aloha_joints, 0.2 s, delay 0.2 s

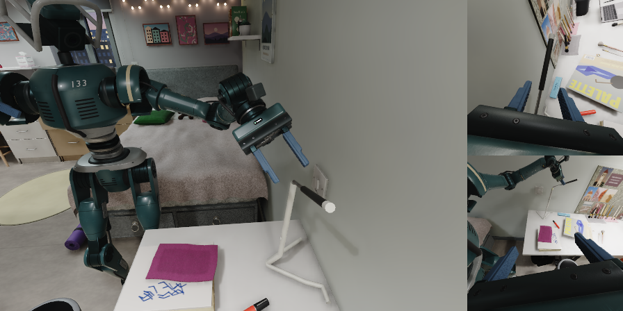R joints 56 29 -16 135 -86 90 -13, 327 -49 525, 17 85 -50, 94 0 33, 110. L joints 44 65 -12 83 -137 70 -12, 572 610 434, 71 37 -59, 7 -88 -47, 52. Torso joints 468. Camera 916 472 655, -88 9 -46, 12 99 -4
[0.762, 1.130, -0.217, 1.443, -2.399, 1.223, -0.205, 0.48, 0.983, 0.510, -0.274, 2.351, -1.500, 1.571, -0.234, 1.00, 0.468]

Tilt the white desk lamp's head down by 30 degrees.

[0.797, 1.098, -0.241, 1.384, -2.418, 1.197, -0.232, 0.48, 0.982, 0.510, -0.275, 2.349, -1.500, 1.570, -0.236, 1.00, 0.468]
